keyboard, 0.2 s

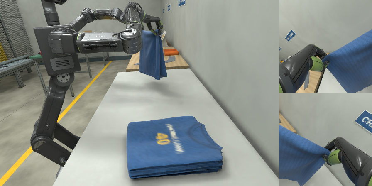R 103 88 1091, 31 92 23, 85 -38 36, 3, tips 13 42 122, 22 61 126, 4 60 127, -13 52 122, -27 53 109. L 5 93 1302, 38 92 8, -82 37 -43, 1, tips 19 -44 122, 22 -61 126, 4 -58 125, -12 -53 121, -27 -54 109. Base. Camera 503, -3 41 91, 100 8 0

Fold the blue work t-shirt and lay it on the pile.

R> d1 s2 x3 L> r1 s2 x1 B -8 -27 -1.3
